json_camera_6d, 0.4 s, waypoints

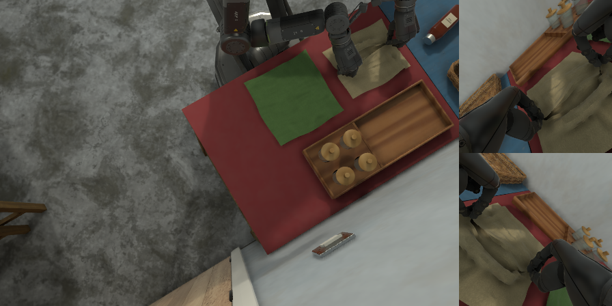R 388 -290 1311, 0 17 99, 63 77 -13, 0, tips 14 42 122, 24 48 124, 6 56 123, -10 43 56, -22 42 51. L 552 -380 1325, 0 17 99, -35 -92 16, 0, tips 15 -38 122, 23 -45 124, 6 -46 123, -10 -43 56, -22 -42 51. Base. Camera 2057, 0 -16 -99
{"right": {"position": [0.388, -0.290, 1.311], "rotation": [0.780, -0.617, 0.103, 0.626, 0.769, -0.129], "gripper": 0.000, "thumb": [0.014, 0.042, 0.122], "index": [0.024, 0.048, 0.124], "middle": [0.006, 0.056, 0.123], "ring": [-0.010, 0.043, 0.056], "little": [-0.022, 0.042, 0.051]}, "left": {"position": [0.552, -0.380, 1.325], "rotation": [-0.935, 0.348, -0.062, -0.354, -0.921, 0.161], "gripper": 0.000, "thumb": [0.015, -0.038, 0.122], "index": [0.023, -0.045, 0.124], "middle": [0.006, -0.046, 0.123], "ring": [-0.010, -0.043, 0.056], "little": [-0.022, -0.042, 0.051]}, "base": [0.000, 0.000, 0.000]}

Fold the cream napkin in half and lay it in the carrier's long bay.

{"right": {"position": [0.389, -0.292, 1.291], "rotation": [0.780, -0.617, 0.103, 0.626, 0.769, -0.130], "gripper": 0.000, "thumb": [0.015, 0.040, 0.124], "index": [0.024, 0.048, 0.125], "middle": [0.006, 0.054, 0.125], "ring": [-0.010, 0.040, 0.066], "little": [-0.021, 0.039, 0.060]}, "left": {"position": [0.552, -0.383, 1.306], "rotation": [-0.935, 0.349, -0.061, -0.354, -0.921, 0.161], "gripper": 0.000, "thumb": [0.016, -0.044, 0.121], "index": [0.022, -0.043, 0.123], "middle": [0.005, -0.044, 0.123], "ring": [-0.010, -0.043, 0.056], "little": [-0.022, -0.042, 0.051]}, "base": [0.000, 0.000, 0.000]}
